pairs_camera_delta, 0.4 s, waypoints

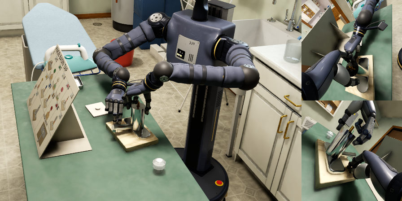R -135 84 1609, -10 99 -3, -3 -3 -100, 0, tips 16 48 122, 25 53 126, 6 51 126, -10 42 58, -22 42 53. L -50 30 1538, -6 86 51, 88 29 -39, 62, tips 14 -7 125, 25 -85 126, 6 -84 125, -10 -42 58, -22 -41 52. Camera 919, 6 -86 -50

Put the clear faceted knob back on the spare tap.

R: position x=-2 y=+14 z=+7 rotation rx=+1.4 ry=+0.5 rz=-0.3 thumb thumb_x=+0 thumb_y=+1 thumb_z=+0 index index_x=-2 index_y=-5 index_z=-2 middle middle_x=+0 middle_y=-6 middle_z=-3 ring ring_x=+0 ring_y=+0 ring_z=+0 little little_x=+0 little_y=+0 little_z=+0 | L: position x=+6 y=-42 z=-35 rotation rx=+0.1 ry=-1.0 rz=-0.6 grip=+4 thumb thumb_x=+1 thumb_y=+2 thumb_z=+0 index index_x=-1 index_y=-3 index_z=+0 middle middle_x=+0 middle_y=-3 middle_z=+0 ring ring_x=+0 ring_y=+1 ring_z=+6 little little_x=+0 little_y=+1 little_z=+5
